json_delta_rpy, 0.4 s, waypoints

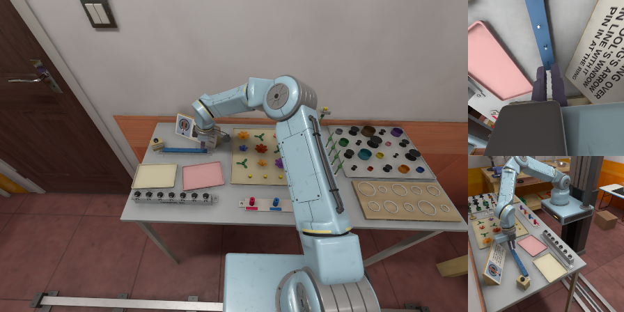R 594 328 53, 0 17 -98, 100 -1 0, 8. Base. Camera 16 186 698, 63 1 -77, 2 -100 0

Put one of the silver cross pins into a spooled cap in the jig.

{"arm": {"position": {"x": 0.9, "y": -0.3, "z": -9.1}, "rotation": {"roll": 0.0, "pitch": -0.1, "yaw": -0.3}, "grip": 0.12}, "base": {"forward": -0.1, "left": 0.5, "turn_left": 0.0}}
